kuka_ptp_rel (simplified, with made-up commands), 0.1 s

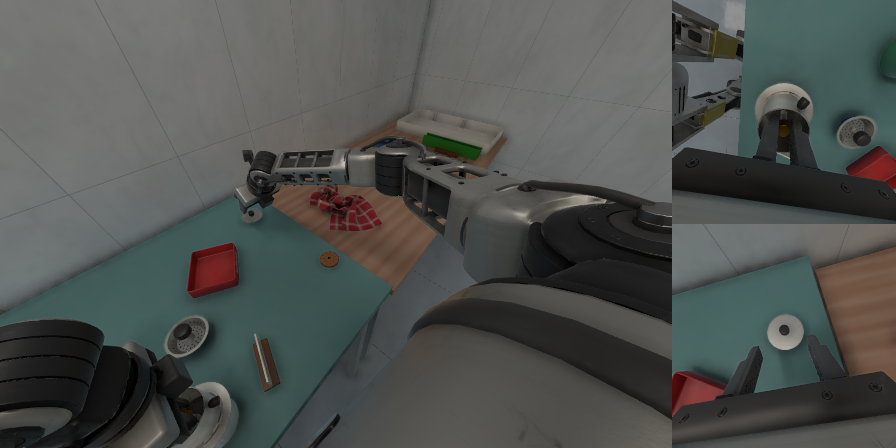R joints 72 31 -85 66 -123 48 36, 667 -192 84, 59 9 -80, 15 -99 0, 58. L joints 108 26 -119 136 -94 64 -155, 258 83 127, 0 0 -100, 99 14 0, 15. Torso joints 484. Base. Camera 103 -52 511, 56 -45 -70, -63 -78 0

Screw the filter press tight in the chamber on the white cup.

L: PTP_REL {A1 -0.05, A2 -0.12, A3 0.05, A4 -0.03, A5 0.02, A6 0.01, A7 -0.96}
L: GRIP(7.4)
